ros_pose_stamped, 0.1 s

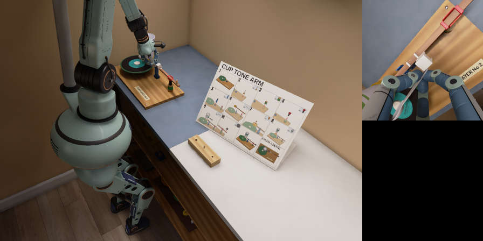R 316 184 960, 31 -1 -95, -93 -21 -30, 1, tips 0 -9 147, 7 5 147, -7 5 147. Base. Camera -249 -906 1716, 41 60 -69, 84 -55 3
pose: {position: {x: 0.3164, y: 0.1842, z: 0.9604}, orientation: {x: -0.769, y: 0.621, z: -0.122, w: 0.094}}
gripper: {position: 0.0011}
thumb: {thumb_x: 0.0000, thumb_y: -0.0086, thumb_z: 0.1475}
index: {index_x: 0.0069, index_y: 0.0050, index_z: 0.1465}
middle: {middle_x: -0.0071, middle_y: 0.0050, middle_z: 0.1466}
base: {forward: 0.0000, left: 0.0000, turn_left: 0.000}

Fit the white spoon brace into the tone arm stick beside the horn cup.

pose: {position: {x: 0.3268, y: 0.2059, z: 0.9524}, orientation: {x: -0.767, y: 0.622, z: -0.121, w: 0.096}}
gripper: {position: 0.0000}
thumb: {thumb_x: 0.0000, thumb_y: 0.0003, thumb_z: 0.1434}
index: {index_x: 0.0027, index_y: -0.0020, index_z: 0.1428}
middle: {middle_x: -0.0039, middle_y: -0.0011, middle_z: 0.1436}
base: {forward: -0.0001, left: 0.0000, turn_left: 0.000}
